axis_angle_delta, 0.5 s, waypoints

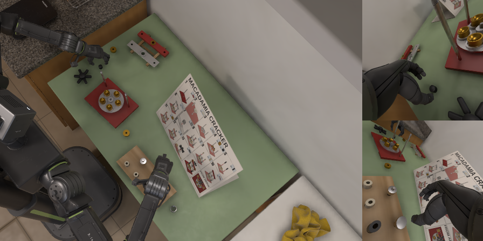R 366 -342 141, 1 1 -100, 82 57 2, 48, tips 12 9 105, 20 70 106, 6 70 106, -8 34 55, -18 33 50. L 494 219 50, 0 0 -100, -86 51 0, 45, tips 13 -11 104, 20 -68 105, 5 -68 105, -8 -34 56, -18 -32 50. Base. Camera 186 -569 1550, 25 21 -94, 74 -67 4

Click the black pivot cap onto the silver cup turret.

right position: -7.9 -5.8 -3.1; rotation: -0.16 0.17 0.97 4.1; gripper: 4.8; thumb: 0.0 0.0 0.0; index: 0.0 0.0 0.0; middle: 0.0 0.0 0.0; ring: 0.0 0.1 0.0; little: 0.0 0.0 0.0
left position: 0.1 0.2 -0.1; gripper: 4.5; thumb: 0.0 0.0 0.0; index: 0.0 0.0 0.0; middle: 0.0 0.1 0.0; little: 0.0 0.0 0.0
base: 0.0 0.0 0.0
